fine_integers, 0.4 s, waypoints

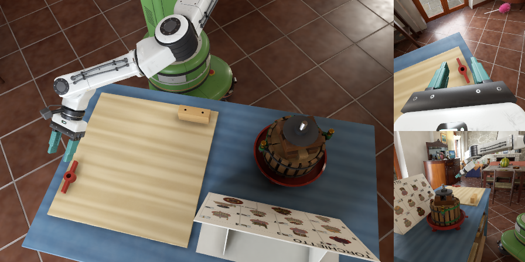R 391 -762 151, 29 -76 -58, -93 -36 0, 53. Base. Camera 999 -658 1014, -39 27 -88, 65 76 -5
39138,-76182,15091,19948,-13602,10193,5316,0,0,0

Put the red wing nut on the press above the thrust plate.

39383,-76789,6218,19946,-13609,10189,5317,2,0,-2
